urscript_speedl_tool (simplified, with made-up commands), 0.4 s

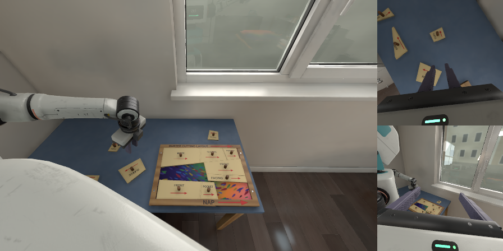R 435 64 -89, -47 13 87, 88 8 46, 128. L -257 496 344, -29 95 12, 39 0 92, 32. Base. Head 26 46. Camera 587, 0 72 70, 100 0 0

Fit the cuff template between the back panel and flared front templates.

right: speedl(in_tool([0.000, 0.000, 0.000, 0.00, 0.00, 0.00]), a=5)
right: rq_move(0)
left: speedl(in_tool([0.216, 0.013, 0.094, 0.14, 0.01, -0.43]), a=5)
left: rq_move(192)
set_base([0.000, 0.000, 0.000])
set_head([0.00, 0.00])
